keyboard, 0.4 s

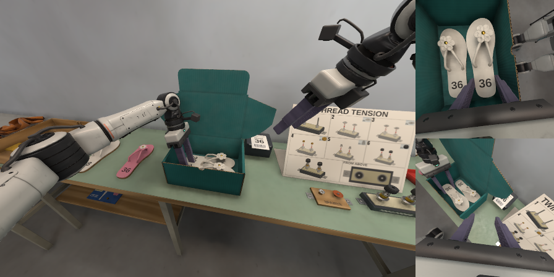R 228 193 345, -21 88 42, 89 0 45, 60. L -75 410 403, 22 96 -19, -15 -16 -98, 59. Base. Head 4 34. Camera 468, 0 57 82, 100 0 0

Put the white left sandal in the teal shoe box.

L> f29 z11
